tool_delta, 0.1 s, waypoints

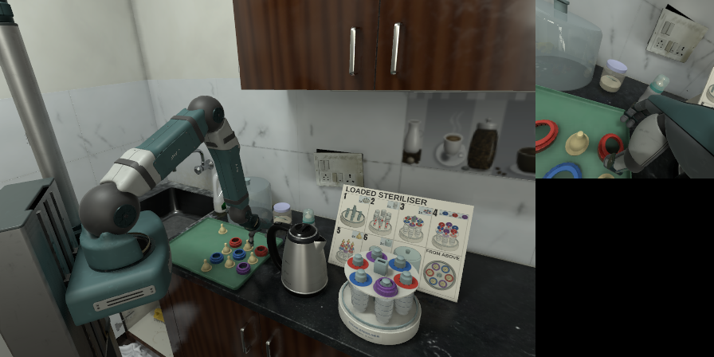R -76 684 1029, -16 96 22, 81 0 59, 61, tips 15 9 124, 24 85 125, 6 85 126. Base. Camera 752, -3 38 92, 100 7 0

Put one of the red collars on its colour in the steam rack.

R499500502500500500501t500500500i500499500m500499500 B500500500
